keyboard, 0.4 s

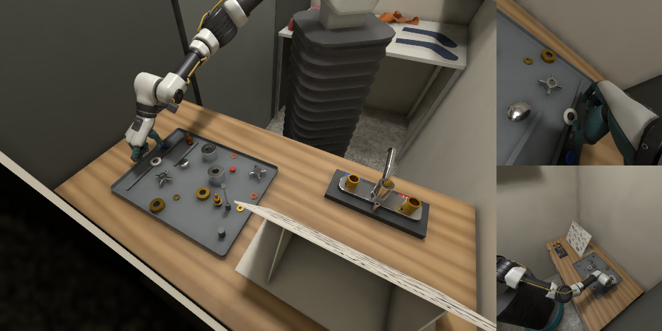R -348 544 515, 0 100 0, -54 0 -84, 25, tips 16 19 106, 16 75 108, 6 43 74, -10 40 66, -22 39 59. Base. Camera 589, -3 76 65, 100 4 0

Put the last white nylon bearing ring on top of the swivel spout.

> a1 f19 w3
